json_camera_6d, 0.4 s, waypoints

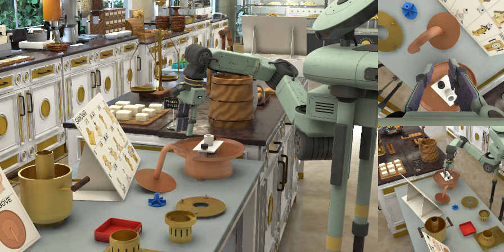R -11 7 1879, -17 94 29, -59 -33 74, 34. Base. Camera 668, 0 -97 -25
{"arm": {"position": [-0.011, 0.007, 1.879], "rotation": [-0.792, 0.051, -0.609, -0.588, -0.334, 0.737], "gripper": 0.034}, "base": [0.000, 0.000, 0.000]}

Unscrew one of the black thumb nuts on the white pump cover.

{"arm": {"position": [0.008, 0.004, 1.897], "rotation": [-0.972, -0.166, 0.168, 0.206, -0.251, 0.946], "gripper": 0.034}, "base": [0.000, 0.000, 0.000]}
